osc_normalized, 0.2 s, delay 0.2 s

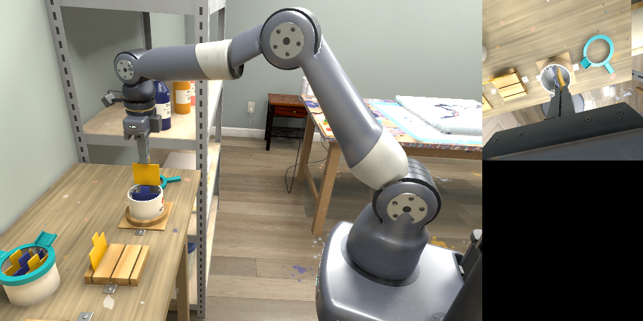R 642 37 164, 0 0 -100, 35 -94 0, 1. Camera 194 591 536, 29 -83 -47, -93 -36 6

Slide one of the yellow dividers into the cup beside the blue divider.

[0.002, 0.000, -0.153, 0.000, 0.000, 0.000, 1.00]
